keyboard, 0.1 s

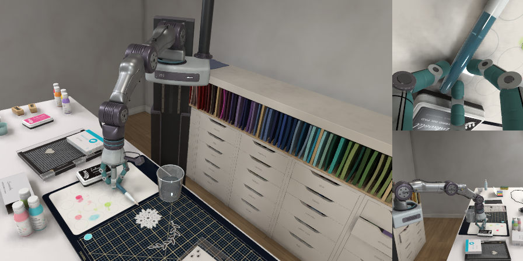R -216 577 666, -3 99 -13, -72 -11 -68, 21, tips 0 -16 122, 16 9 124, -15 9 124. Camera 597, 4 49 87, 100 -8 0

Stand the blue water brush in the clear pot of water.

> x9 thumb 0 3 -2 index -5 -3 -3 middle 6 -3 -3
